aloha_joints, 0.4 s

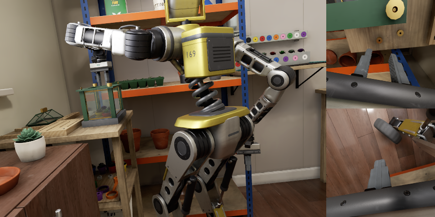R joints -58 10 4 99 -158 48 -150, -24 -270 528, -9 11 -99, 64 77 3, 0. L joints 108 27 -108 69 -72 87 -15, 548 174 996, 0 0 -100, 81 59 0, 35. Torso joints 380. Base. Camera -625 618 1033, 81 -57 -17, -59 -80 -10
[1.884, 0.471, -1.881, 1.205, -1.255, 1.525, -0.256, 0.32, -1.004, 0.183, 0.073, 1.735, -2.758, 0.841, -2.616, 0.00, 0.380, 0.000, 0.000, 0.000]

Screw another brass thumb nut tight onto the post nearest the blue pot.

[1.750, 0.427, -1.975, 1.186, -1.291, 1.332, -0.113, 0.32, -1.007, 0.183, 0.074, 1.740, -2.758, 0.843, -2.616, 0.00, 0.379, 0.000, 0.000, 0.000]
